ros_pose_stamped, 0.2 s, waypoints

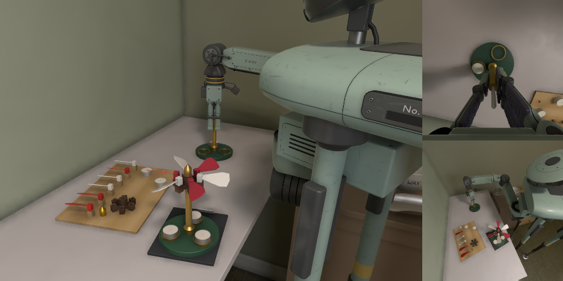R 697 -160 974, -1 1 -100, -70 72 1, 13. Base. Camera -108 551 1362, 70 -60 -39, -65 -76 1
pose: {position: {x: 0.6967, y: -0.1604, z: 0.9738}, orientation: {x: 0.377, y: -0.926, z: -0.006, w: 0.002}}
gripper: {position: 0.0126}
base: {forward: 0.0000, left: 0.0000, turn_left: 0.000}

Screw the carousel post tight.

pose: {position: {x: 0.6970, y: -0.1609, z: 0.9729}, orientation: {x: 0.380, y: -0.925, z: -0.006, w: 0.002}}
gripper: {position: 0.0228}
base: {forward: -0.0005, left: -0.0001, turn_left: 0.000}
